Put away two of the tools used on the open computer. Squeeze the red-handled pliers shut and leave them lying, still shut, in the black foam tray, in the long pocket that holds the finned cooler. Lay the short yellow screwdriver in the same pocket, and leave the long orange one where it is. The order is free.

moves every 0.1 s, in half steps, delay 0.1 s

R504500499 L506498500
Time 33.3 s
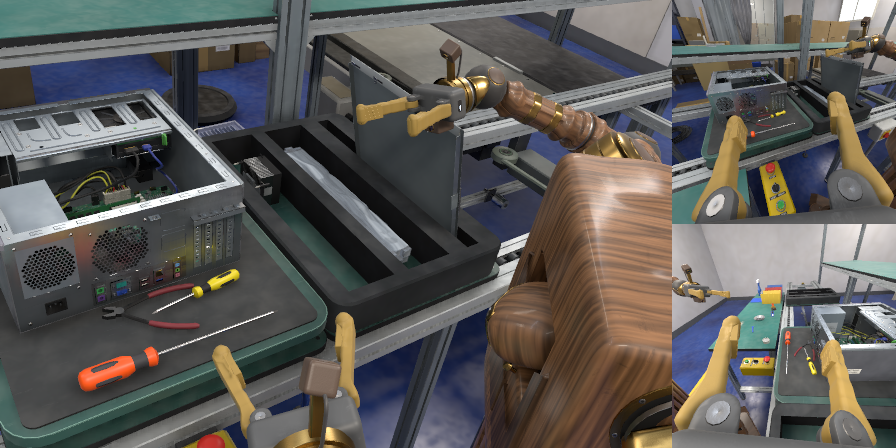C536 R533603459420508440445531577100e652621487 L504609355479506598594474522100e548576237

R504498499
R502498496500498500500
R495498488499496499500
R487498480499492499500
R479500471496486498500
R471502462497482497500e425452555 L503498497
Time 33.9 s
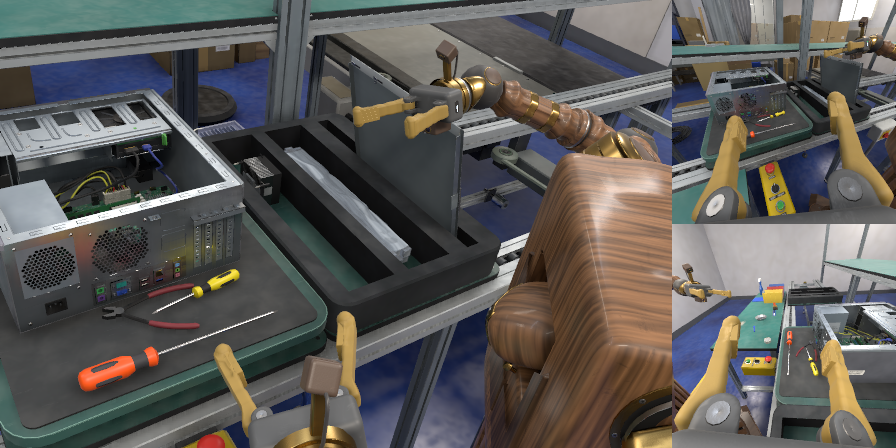C536 R531603456423508437442532575100e650619489 L504609355479507598594474522100e548576237

R465504453496480496500e415442558
R459510443496478493500e404432561
R455516436495478488500e388428558
R450522430496476487500e380418558
R450530424498476483500
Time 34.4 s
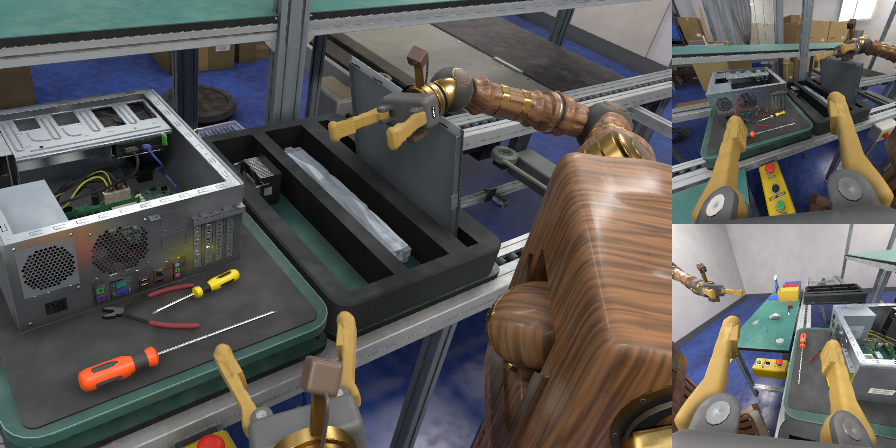C536 R522605446433510426434537565100e637610497 L504609355479507598594474522100e548576237

R448542423501478480500
R449552420505480476500
R448566423511484474500e343390518
R450578427517486474500e333386503
R449592435523490471500e329380488
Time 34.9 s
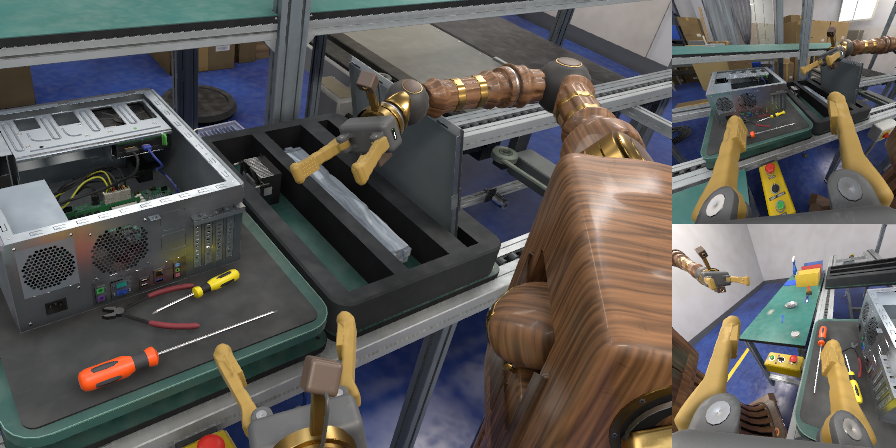C536 R511616431446522419432546557100e613594503 L504609355479507597594474522100e548576237

R453602445528492472500e326378469
R457612455535496471500e325384451
R462616470541498474500e333392436
R467616484546500477500e342400422
R470614503551502478500e350412409
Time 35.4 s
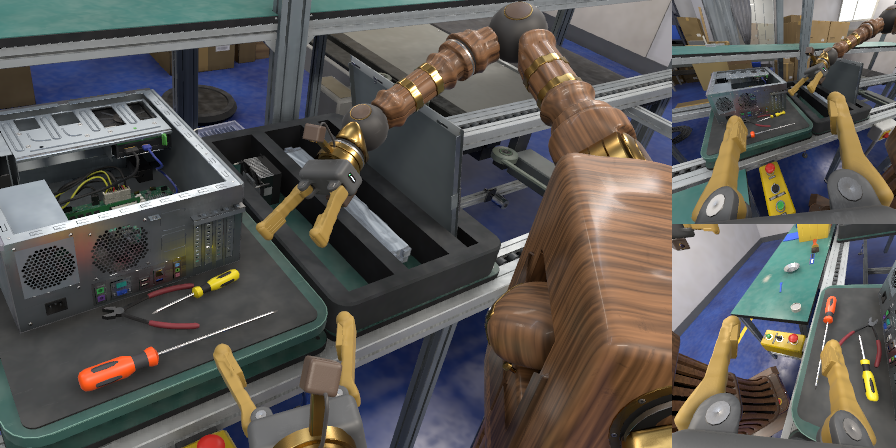C536 R501638422456548424438544564100e586572496 L504609355479507598594474522100e548576237

R474606519555502483500e360422400
R474598534557502486500e372430392
R475584547556502490500e382440388
R476570554556502493500e392448385
R475556558554502497500e403458385
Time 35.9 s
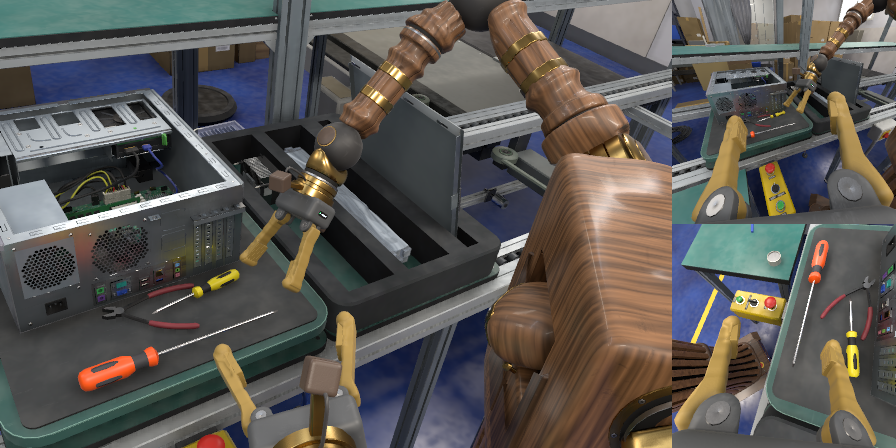C536 R496657428462575447442525577100e566558479 L504609355479507598594474522100e548576237

R476542560552502498500e415466388
R476530560548502499500e426476395
R479518554544502501500e435482402
R481510547537500502500e442490410
R484506539530500503500
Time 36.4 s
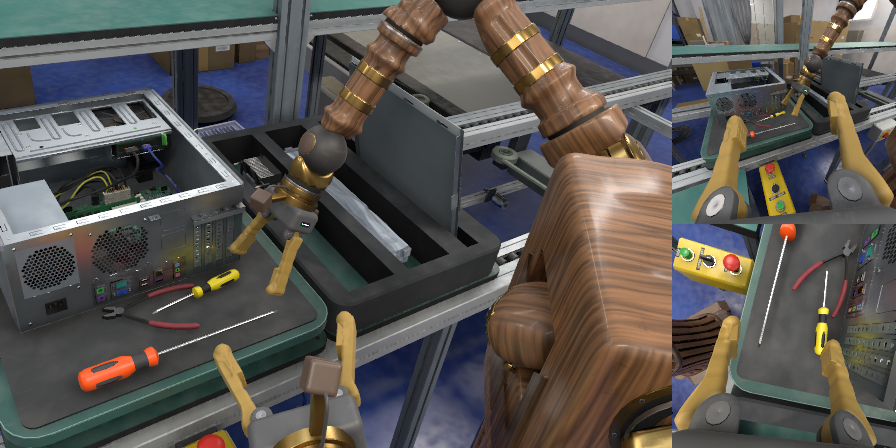C536 R490663438462588472442500582100e556550462 L504609355479507598594474522100e548576237

R490502531523500501500
R495500521515500502500
hold
hold
hold
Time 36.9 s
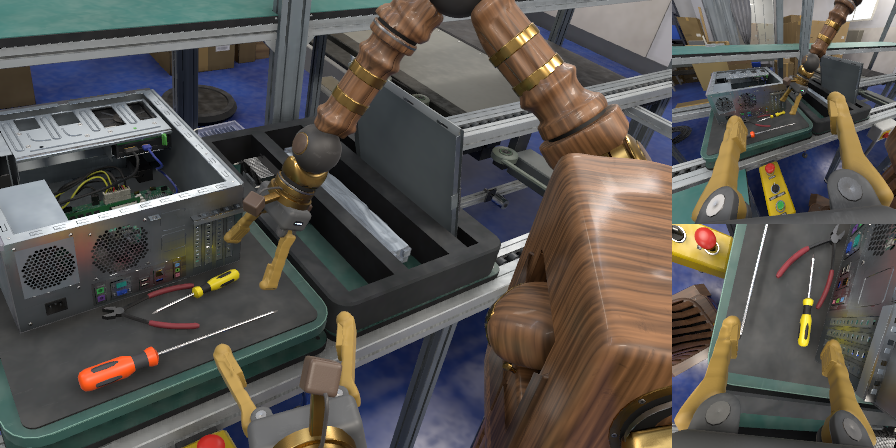C536 R488663442461590482442491581100e554548457 L504609355479507598594474522100e548576237

R504500502
hold
hold
hold
hold
